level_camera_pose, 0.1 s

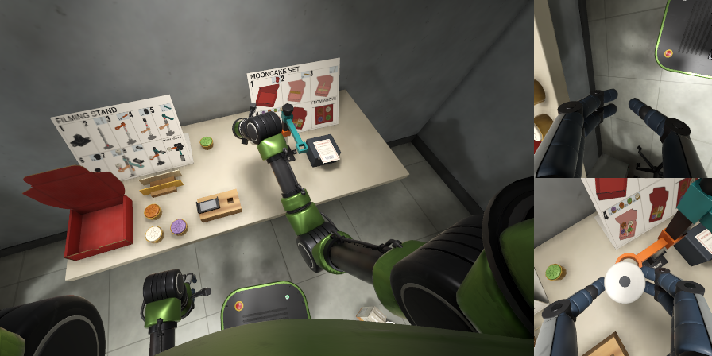R -49 635 561, 13 82 55, 98 -1 -22, 42, tips 0 -28 144, 12 31 146, -12 31 146. L -254 844 73, -8 92 38, 19 38 -90, 15, tips 0 17 145, 12 -16 147, -12 -15 146. Camera 1672, 0 86 51, 100 0 0
R488659390513582555598499478042t500500500i500500500m500500500 L436711268492592538519538410015t500500500i500500500m500500500

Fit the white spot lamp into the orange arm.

R488659390513582555598499478028t500533486i500470490m500469490
